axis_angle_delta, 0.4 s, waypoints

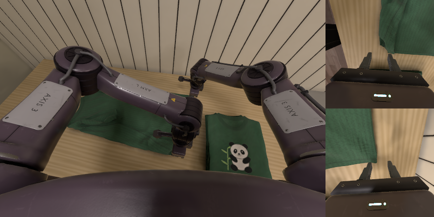R 671 -192 44, 27 -5 -96, 94 -20 28, 46. L 293 -67 132, 0 0 -100, 98 -21 0, 47. Base. Head 0 58. Camera 126 -1 735, 53 0 -85, 0 -100 0

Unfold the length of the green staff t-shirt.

right position: -1.6 -0.9 4.4; rotation: 0.27 0.41 -0.87 4.4
left position: 0.0 0.1 0.0; rotation: 0.16 0.88 -0.45 0.1
base: 0.0 0.0 0.0
head: -0.1 -0.1
